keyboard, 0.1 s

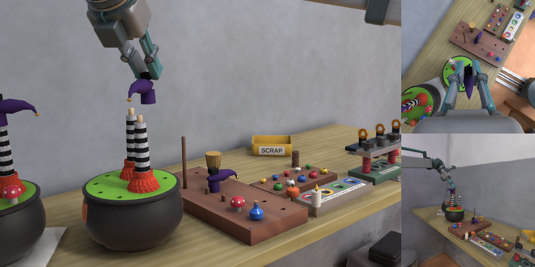R -86 74 723, 23 75 62, 94 0 -35, 15. Camera 1152, -1 24 97, 100 3 0

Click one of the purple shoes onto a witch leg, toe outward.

> x15
